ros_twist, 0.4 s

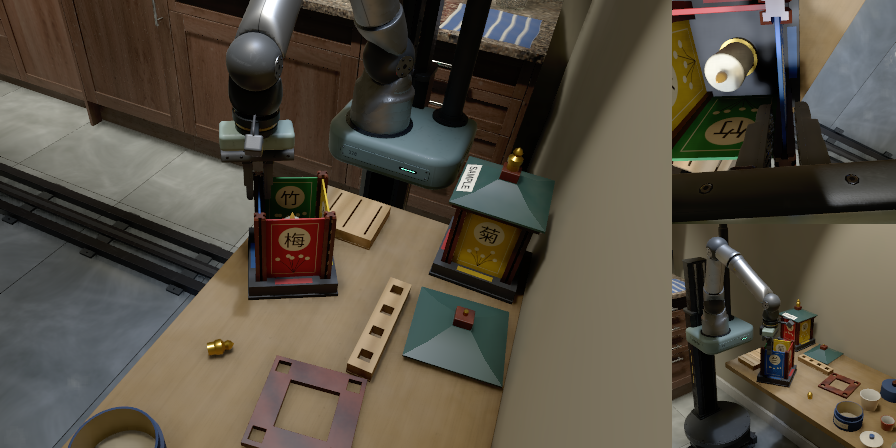R 534 -42 160, -1 0 -100, 56 -83 0, 17. Camera 1120 321 686, -71 -27 -65, -41 91 8

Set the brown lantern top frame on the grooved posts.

twist: {linear: {x: 0.082, y: 0.084, z: 0.109}, angular: {x: 0.00, y: 0.00, z: 0.60}}
gripper: {position: 0.026}
